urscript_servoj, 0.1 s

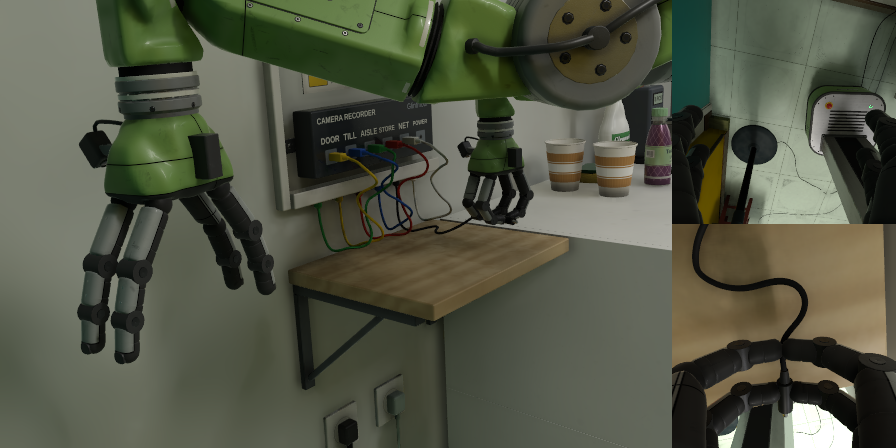R joints 25 -25 80 35 144 109 -127, 437 -366 42, 0 -1 -100, -40 -92 1, 0, tips 18 -8 131, 18 6 131, -18 11 129, -18 -11 129. L joints 35 -35 92 53 56 -142 111, 380 405 167, 0 0 -100, 0 -100 0, 126, tips 18 74 147, 18 -74 147, -18 -74 147, -18 74 147. Torso joints 822. Base. Camera -24 765 353, 56 -79 -24, -82 -56 -7
servoj([0.4366, -0.4376, 1.4008, 0.6088, 2.5192, 1.9063, -2.2094]) # right
rq_move(255) # right
set_thumb([0.018, -0.008, 0.131]) # right
set_index([0.018, 0.006, 0.131]) # right
set_middle([-0.018, 0.011, 0.129]) # right
set_ring([-0.018, -0.011, 0.129]) # right
servoj([0.6052, -0.6059, 1.5998, 0.9259, 0.9693, -2.4810, 1.9349]) # left
rq_move(0) # left
set_thumb([0.018, 0.074, 0.147]) # left
set_index([0.018, -0.074, 0.147]) # left
set_middle([-0.018, -0.074, 0.147]) # left
set_ring([-0.018, 0.074, 0.147]) # left
set_torso([0.822])
set_base([0.000, 0.000, 0.0000])

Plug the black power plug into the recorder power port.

servoj([0.4326, -0.4415, 1.4566, 0.6440, 2.4129, 2.0642, -1.8994]) # right
set_thumb([0.018, 0.012, 0.114]) # right
set_index([0.018, -0.024, 0.104]) # right
set_middle([-0.018, -0.016, 0.108]) # right
set_ring([-0.018, 0.017, 0.108]) # right
servoj([0.6041, -0.6038, 1.5986, 0.9245, 0.9687, -2.4802, 1.9353]) # left
